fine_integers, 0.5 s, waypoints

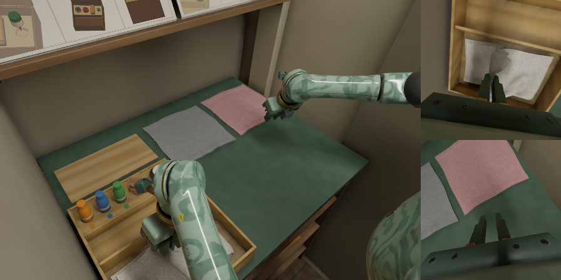R 608 -169 895, 43 -13 -89, -24 -97 3, 22. L 380 360 915, 3 18 -98, 10 -98 -18, 6. Base. Camera 117 457 1495, 58 -43 -69, -57 -82 4
60794,-16866,89533,29543,-3492,7043,2155,37989,36024,91498,-29578,-1438,-576,626,0,0,0

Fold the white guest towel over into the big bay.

60811,-16888,89510,29545,-3491,7041,2155,37588,40522,85212,-26464,-1274,315,401,0,-1,3
